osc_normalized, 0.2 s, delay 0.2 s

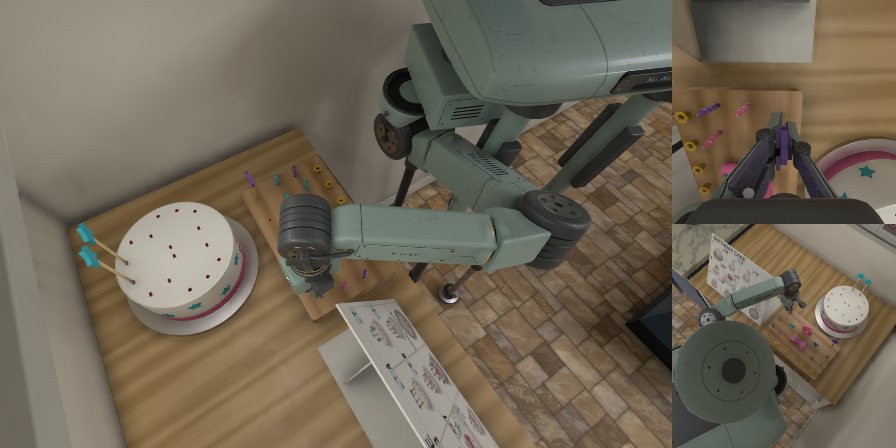R 475 309 961, 0 0 -100, 92 39 0, 4. Base. Camera 473 509 1591, -8 -46 -88, -99 16 1

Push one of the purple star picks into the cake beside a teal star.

[0.010, -0.008, 0.159, 0.000, 0.000, 0.000, 1.00, 0.000, 0.000, 0.000]
